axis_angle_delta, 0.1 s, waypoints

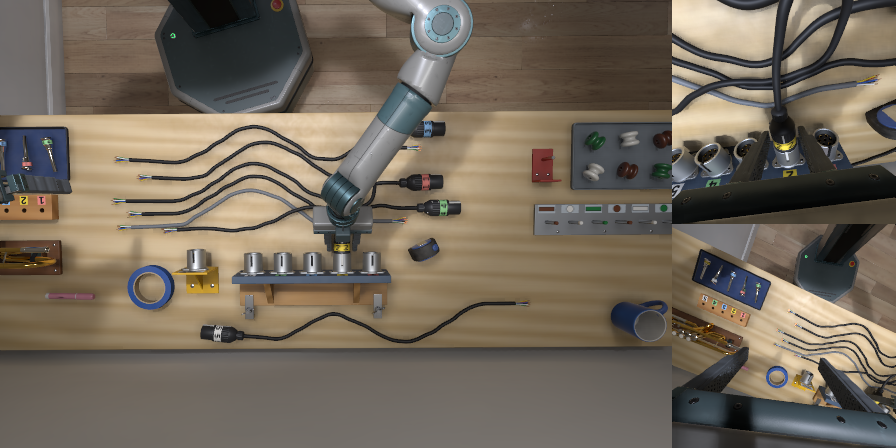R 519 -307 365, 0 0 -100, 0 100 0, 128. L 783 197 49, 46 -13 -88, 27 96 -1, 51. Base. Camera 676 216 1132, 5 -2 -100, 28 96 0

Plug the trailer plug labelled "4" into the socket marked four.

right position: 0.0 0.1 -0.1; rotation: -0.27 -0.96 -0.01 0.1
left position: -1.9 0.6 4.0; rotation: -0.30 -0.94 0.14 0.7; gripper: 7.5
base: 0.0 0.0 -0.1
